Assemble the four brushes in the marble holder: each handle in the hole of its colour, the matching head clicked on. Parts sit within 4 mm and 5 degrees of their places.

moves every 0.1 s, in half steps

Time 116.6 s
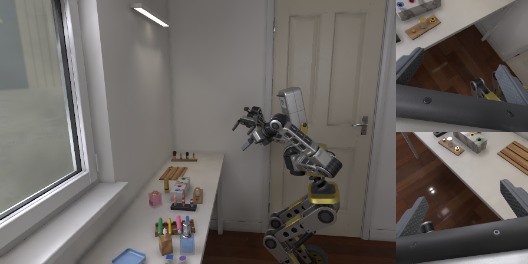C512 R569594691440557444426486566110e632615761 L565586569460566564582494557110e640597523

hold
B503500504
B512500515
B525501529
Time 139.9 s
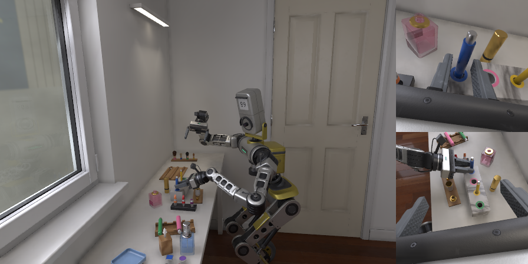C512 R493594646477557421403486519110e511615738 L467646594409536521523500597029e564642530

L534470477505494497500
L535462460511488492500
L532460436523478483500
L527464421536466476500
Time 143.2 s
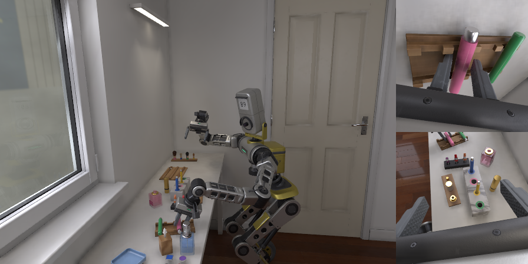C512 R493594646477557421403486519110e511615738 L475661517458589515409459488029e566631525

hold
L500498500500500500471
hold
hold
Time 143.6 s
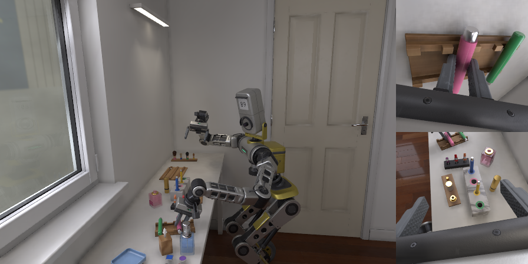C512 R493594646477557421403486519110e511615738 L475661517457589515410459488019e566631525

hold
hold
hold
L500484500
L501466506
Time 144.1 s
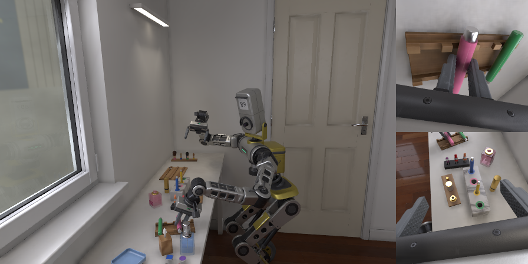C512 R493594646477557421403486519110e511615738 L475660517458589515410459488019e566631525

L504444530495506505500
L507432554486514513500
L508428570478526523500
L507434576470536533500
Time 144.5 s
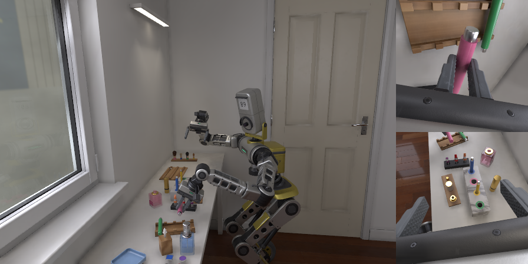C512 R493594646477557421403486519110e511615738 L476645529449585511415448506019e569628523

L507442576465542538500
L507448576465544538500
L505454576465544538500
L506460578465542538500
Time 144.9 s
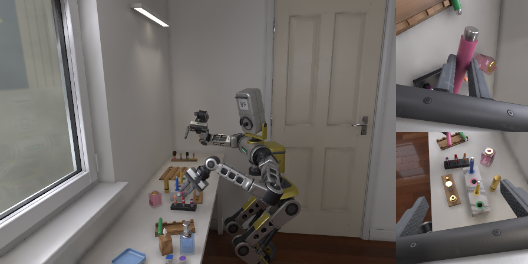C512 R493594646477557421403486519110e511615738 L478635545430571509440435546019e578626521

L508462582465542538500
L509464584463544538500
L509470584463544538500
L509474586465542538500
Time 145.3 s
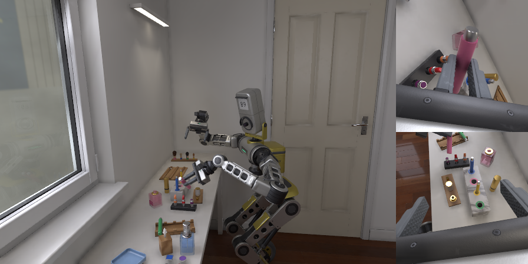C512 R493594646477557421403486519110e511615738 L479627563416552516478440577019e583625520

L511478587465542538500
L512482589465542538500
L512488591465544538500e498508500
L513492593465544538500e487514505
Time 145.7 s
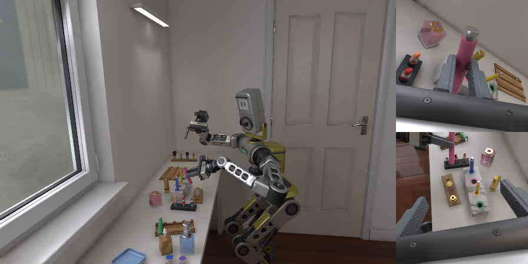C512 R493593646477557421403486519110e511615738 L482624582412534532519463591019e583626520

L513498593463542540500e479524508
L513508597465540538500e470534512
L514520601470536533500
L514528599476528525500
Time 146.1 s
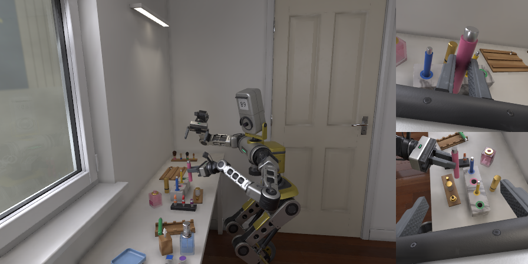C512 R493593646477557421403486519110e511615738 L485626604416522550550494587019e577633522

L509530574487516515500
L503524544495508505500
L500514518498502500500
L499506504
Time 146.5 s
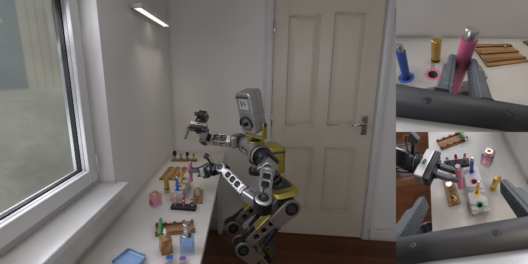C512 R493594646477557421403486519110e511615738 L485631612418521553554500584019e571642527

hold
hold
L485500495
L467500490
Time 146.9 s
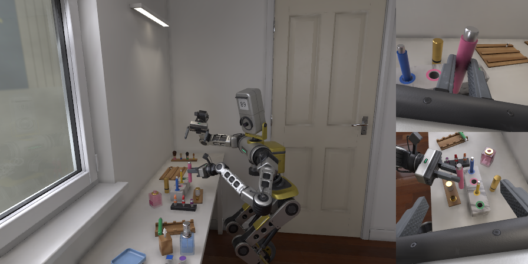C512 R493594646477557421403486519110e511615738 L483631611418521553554500584019e570642527

L453502487
L444502485
L442508483e475492507
L450510484
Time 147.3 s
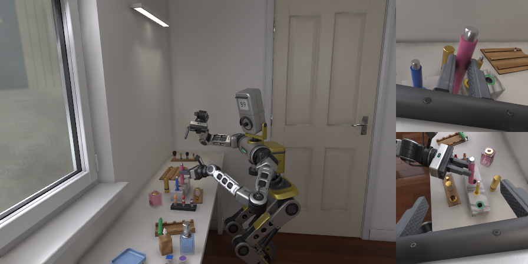C512 R493594646477557421403486519110e511615738 L472632608418521553554500584019e565641529

L469514490
L489518498
L498522500
L500526500
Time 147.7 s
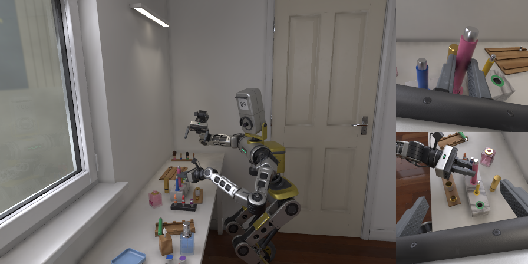C512 R493594646477557421403486519110e511615738 L469636607418521553554500584019e564642530

L500540500
L500550500
L500546498
L502530500
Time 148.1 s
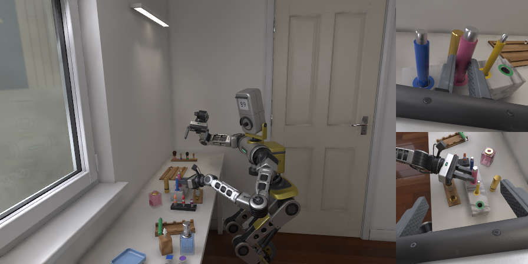C512 R493594646477557421403486519110e511615738 L469645607418521553554500584019e567647531

L502514500
L500504500
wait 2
L500502500500500498516
L500500500
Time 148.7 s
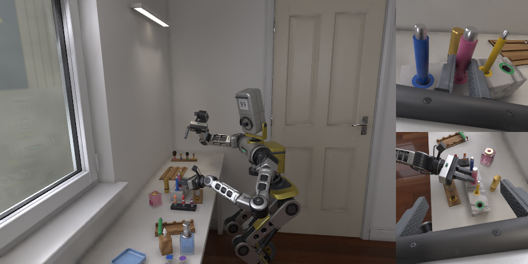C512 R493594646477557421403486519110e511615738 L469646607418520553554500584024e567647531

hold
hold
hold
L511488494
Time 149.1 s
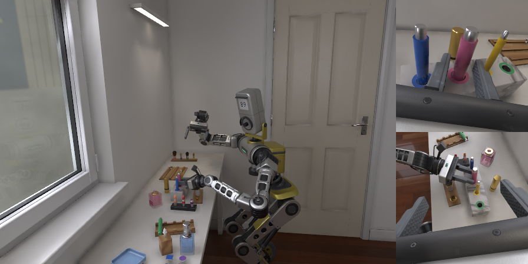C512 R493594646477557421403486519110e511615738 L469646607418521553554500584035e567647531

L524472485500500500493
L536452474
L542436467498502498500e535430460
L539430460489504494500
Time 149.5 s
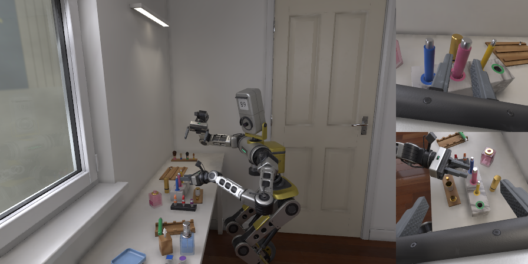C512 R493594646477557421403486519110e511615738 L476637602418522553554500584028e573638525

L527436452478506490500
L512452440466510484500
L502466430459514478500
L490480420452516473500
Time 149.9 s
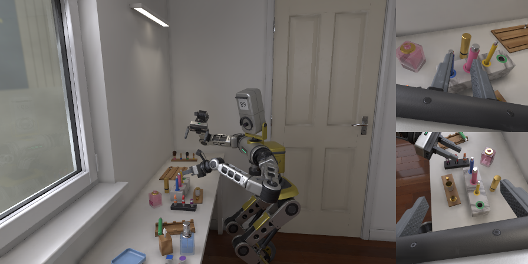C512 R493594646477557421403486519110e511615738 L479626590425542551560512579028e576623520

L482492412445520470500
L473504406441520469500
L468514404438520468500
L464522403438518468500
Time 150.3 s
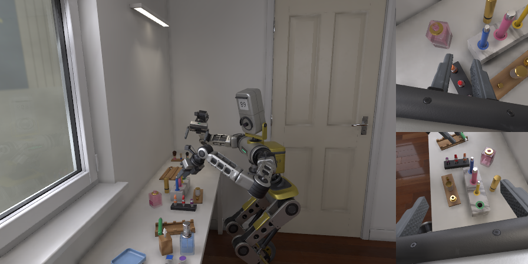C512 R493593646477557421403486519110e511615738 L474626570445575535575526561028e562618524

L462526402438518468500
L460530402436518468500
L460534402436518468500
L460538402437518470500
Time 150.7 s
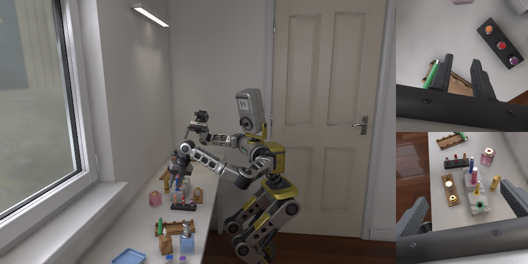C512 R493594646477557421403486519110e511615738 L466631550468595504589528536028e547611533

L458542404437518470500
L459550406443516473500
L457560409453514477500
L467558429467510486500
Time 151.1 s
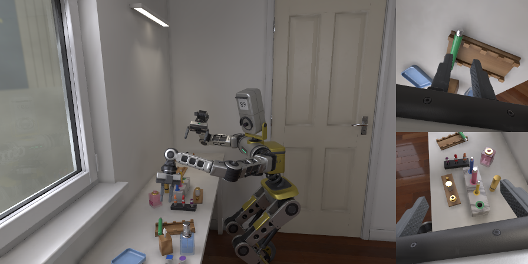C512 R493594646477557421403486519110e511615738 L458641530487594470597519516028e535608544

L482546459482504493500
L492530481
L494514493496500501500
hold
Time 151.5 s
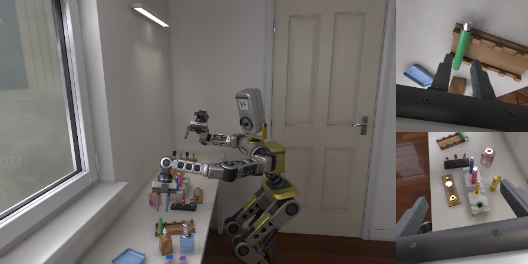C512 R493594646477557421403486519110e511615738 L456647525489592463598517512028e533609547

hold
L499518494
L495536487
L492556479
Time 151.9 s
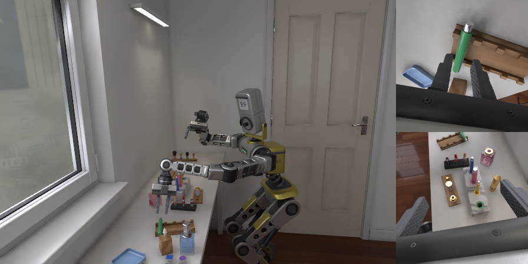C512 R493594646477557421403486519110e511615738 L455651523489592462598517512028e533611547

L489564478
L494556479
L497536484
L499516494
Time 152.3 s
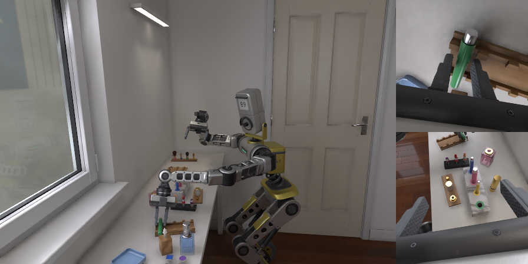C512 R493594646477557421403486519110e511615738 L454662519489592462598517512028e532616548

hold
hold
L500500498500500500472
hold
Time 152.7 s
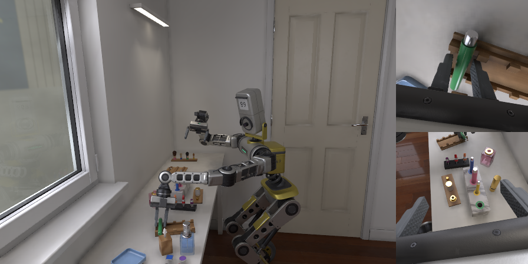C512 R493594646477557421403486519110e511615738 L454662519489592462598517512026e532616548

hold
hold
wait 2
L501482504
L502462512502498502500
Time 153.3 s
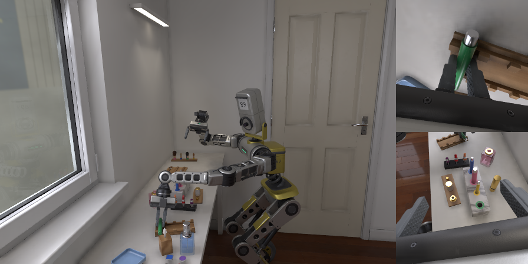C512 R493594646477557421403486519110e511615738 L454662519489592462598517512016e532615548

L511444536507498503500
L522436567513496504500
L531432594524492509500
L534436609538490515500
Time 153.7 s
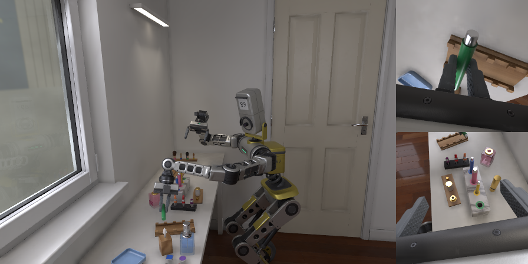C512 R493594646477557421403486519110e511615738 L457648532485595471596520517016e536611543

L536442619547488519500
L535446625553486520500
L536452627555484520500
L536456629557484519500
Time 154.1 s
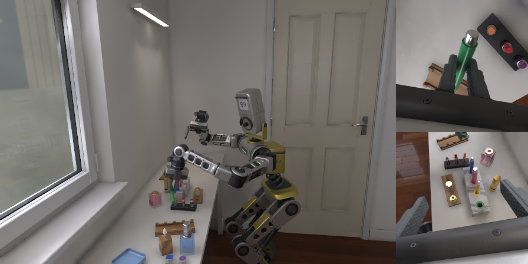C512 R493594646477557421403486519110e511615738 L465637558472596503590525534016e543613536

L537460631557486521500
L537464633557486521500
L535470634557486521500
L535476634557486521500
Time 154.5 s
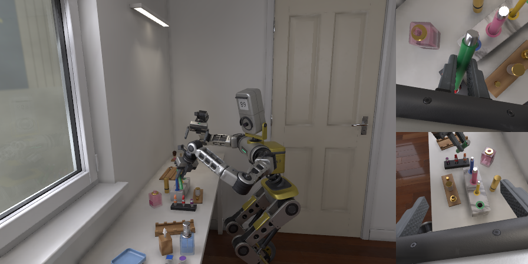C512 R493594646477557421403486519110e511615738 L472629585455582535582522553016e549619532

L537482633555486521500
L537486633555484521500
L535492632555486520500
L536500629551488520500
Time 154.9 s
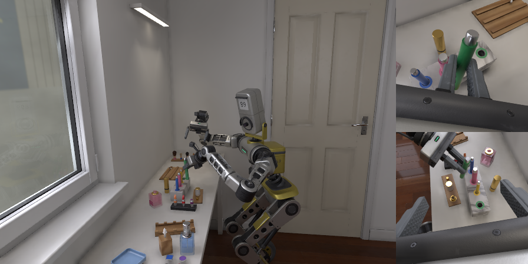C512 R493594646477557421403486519110e511615738 L480626613439556557572510568016e552628531

L535512624540490516500
L533520614529494511500
L521524584517496505500
L510522551507498503500
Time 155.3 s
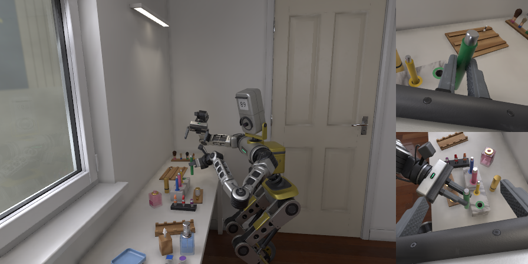C512 R493594646477557421403486519110e511615738 L486630636432537563568500573016e546641540

L504514522
L501506506
L500502500
hold
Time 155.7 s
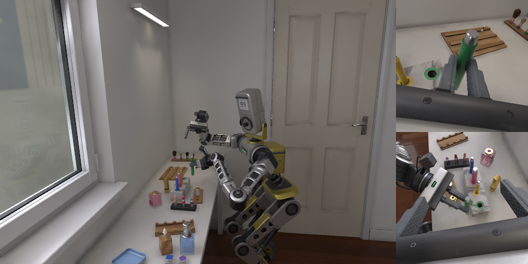C512 R493594646477557421403486519110e511615738 L487632639432536563568500573016e545643543

L498500498
L485500495
L469500490
L454502487
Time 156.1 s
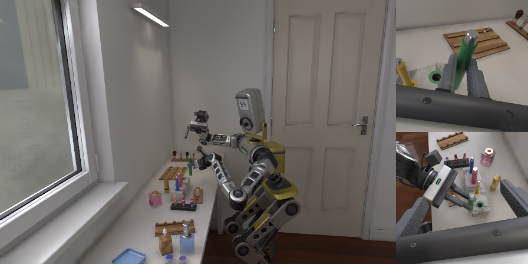C512 R493594646477557421403486519110e511615738 L482632638432536563568500573016e545643543

L445504482
L450510484e497488496
L463514487e500494498
L480516494
